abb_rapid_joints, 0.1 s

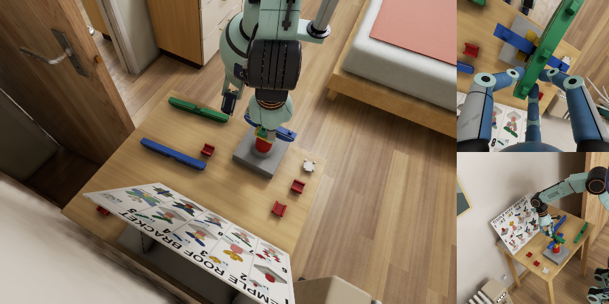R joints -8 23 91 7 72 -70, 436 95 207, -27 11 -96, 28 96 3, 20, tips 0 -22 147, 13 9 147, -14 9 147. Torso joints 242. Camera 822 60 709, -49 -8 -87, -24 97 5
MoveAbsJ [-7.6,22.6,91.0,7.5,72.1,-69.7], vmax, fine, tool0;
g_MoveTo 19.8;
Set_thumb [0.0,-21.7,146.6];
Set_index [12.6,9.4,146.7];
Set_middle [-13.6,8.9,146.7];
Set_torso [241.8];

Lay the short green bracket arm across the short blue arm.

MoveAbsJ [-7.6,22.6,91.5,7.5,71.0,-69.9], vmax, fine, tool0;
g_MoveTo 5.1;
Set_thumb [0.0,-8.7,140.6];
Set_index [8.6,1.7,143.4];
Set_middle [-8.1,-1.0,142.5];
